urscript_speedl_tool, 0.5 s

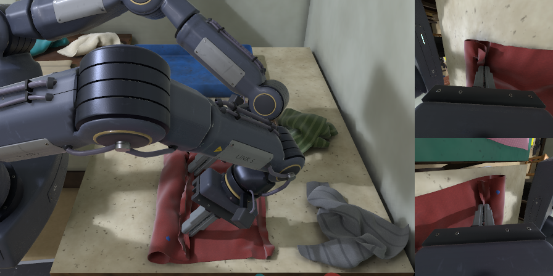R -31 592 534, -64 77 0, -77 -64 0, 2. L -26 592 703, -64 77 1, 77 64 0, 2. Base. Camera 611, 0 59 81, 100 0 0

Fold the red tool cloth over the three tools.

speedl(in_tool([-0.001, -0.001, 0.001, -0.01, 0.00, 0.00]), a=5) # right
rq_move(230) # right
speedl(in_tool([-0.001, -0.001, -0.001, 0.00, 0.00, 0.00]), a=5) # left
rq_move(225) # left
set_base([0.000, 0.000, 0.000])
